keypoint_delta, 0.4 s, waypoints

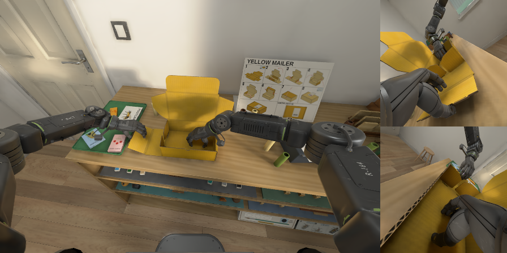R 36 568 381, -1 100 0, -98 -1 19, 47, tips 13 10 104, 17 67 105, 4 72 104, -10 74 102, -23 75 91. L -245 550 414, 27 96 3, -95 27 -12, 41, tips 12 -12 105, 18 -65 106, 4 -66 106, -11 -66 102, -23 -68 92. Base. Head 0 49. Camera 582, 0 75 66, 100 0 0

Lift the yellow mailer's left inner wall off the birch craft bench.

R501510499507500499494501501t499496500i500504501m500501500r500500500l500501500 L520464495537495506523483504t501499499i500500500r500500500l500501500 B500500500 E500499
